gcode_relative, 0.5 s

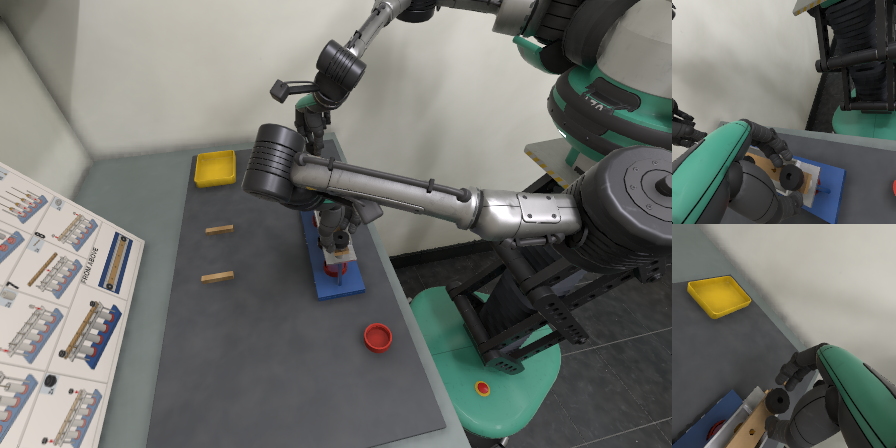R 536 -228 161, -1 -1 -100, 27 -96 1, 37, tips 15 21 124, 23 73 125, 6 73 125, -10 40 66, -21 39 59. L 538 50 161, 0 -1 -100, 71 71 -1, 37, tips 15 -21 124, 23 -73 125, 6 -73 125, -10 -40 66, -22 -39 60. Base. Camera 619 401 551, -15 -69 -71, -98 21 0

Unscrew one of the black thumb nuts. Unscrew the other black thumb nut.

T1 G91 G1 X0.0 Y0.9 Z-0.9 A0.3 B-0.2 C0.0 S36.9
T2 G91 G1 X0.4 Y-0.1 Z-1.2 A0.4 B0.0 C-0.3 S36.8
